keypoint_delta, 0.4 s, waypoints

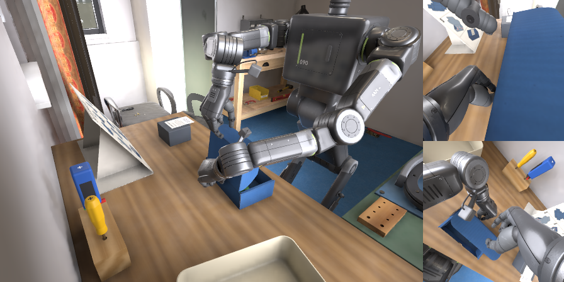R 43 329 624, 33 90 28, -68 43 -59, 18, tips 15 24 124, 15 70 126, 7 44 74, -10 40 66, -21 39 60. L 24 500 596, 26 90 36, 87 -5 -49, 0, tips 14 -38 124, 17 -49 125, 6 -43 71, -10 -41 63, -22 -40 57. Base. Camera 553, 0 51 86, 100 0 0

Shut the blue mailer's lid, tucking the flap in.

R501510500497502497503498502t500499500i500500500m500500500r500500500l500500500 L500500500504500498496500502t501496498i501500500m500500499r500500500l500500500 B500500500
